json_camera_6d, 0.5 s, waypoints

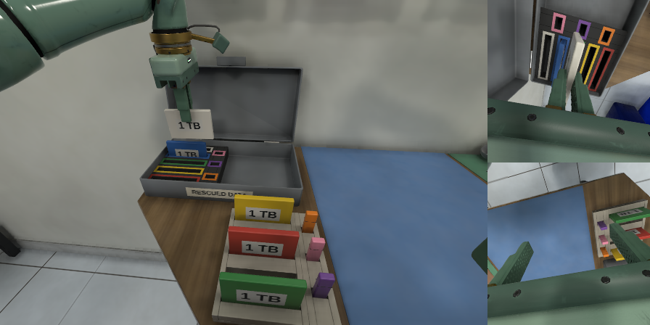R 179 47 84, 0 83 56, -100 -6 8, 110. L -122 -104 439, 2 79 61, -9 61 -79, 9. Base. Head 6 34. Camera 317, 0 -83 -56
{"right": {"position": [0.179, 0.047, 0.084], "rotation": [-0.098, 0.561, -0.822, -0.995, -0.055, 0.081], "gripper": 0.110}, "left": {"position": [-0.122, -0.104, 0.439], "rotation": [0.996, 0.040, -0.079, -0.086, 0.612, -0.786], "gripper": 0.009}, "base": [0.000, 0.000, 0.000], "head": [0.099, 0.599]}

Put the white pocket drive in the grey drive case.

{"right": {"position": [0.179, 0.047, 0.084], "rotation": [-0.098, 0.561, -0.822, -0.995, -0.056, 0.081], "gripper": 0.110}, "left": {"position": [-0.143, -0.120, 0.490], "rotation": [0.996, 0.039, -0.079, -0.086, 0.629, -0.773], "gripper": 0.000}, "base": [0.000, 0.000, 0.000], "head": [0.102, 0.599]}
